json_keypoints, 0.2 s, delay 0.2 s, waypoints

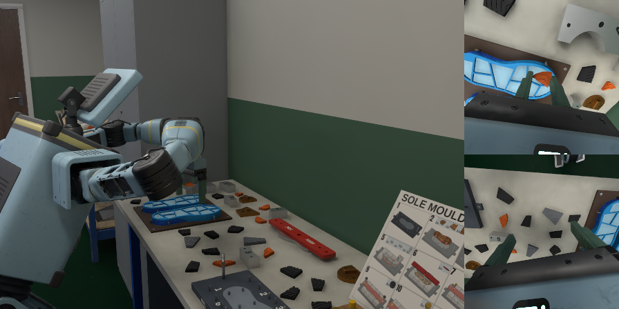R 335 -379 170, 0 0 -100, 0 100 0, 110. L 604 12 83, 0 -1 -100, 97 -23 0, 34. Base. Camera -440 -1464 584, 64 74 -21, 75 -66 -1
{"right": {"points": [335.3, -378.6, 290.2, 335.5, -443.6, 170.2, 335.5, -313.6, 170.2]}, "left": {"points": [604.4, 12.5, 203.0, 630.7, 5.2, 83.0, 578.1, 17.9, 82.9]}, "base": [0.0, 0.0, 0.000]}

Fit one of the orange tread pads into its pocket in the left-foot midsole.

{"right": {"points": [335.2, -378.7, 290.1, 335.4, -443.7, 170.1, 335.3, -313.7, 170.1]}, "left": {"points": [608.7, 3.0, 203.0, 628.9, -12.4, 83.2, 589.9, 16.5, 82.7]}, "base": [-0.8, -0.3, 0.000]}
